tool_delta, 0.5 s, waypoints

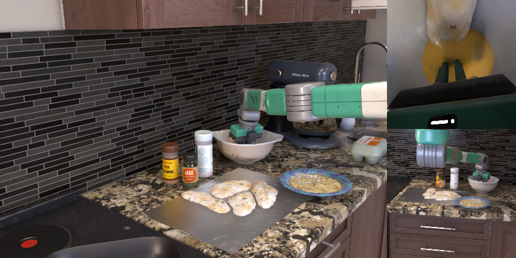R 167 482 1403, -12 97 23, 89 0 45, 15. Base. Camera 502, -1 26 97, 100 2 0

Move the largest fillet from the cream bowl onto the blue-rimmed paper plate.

R502501489499501500494 B500500500
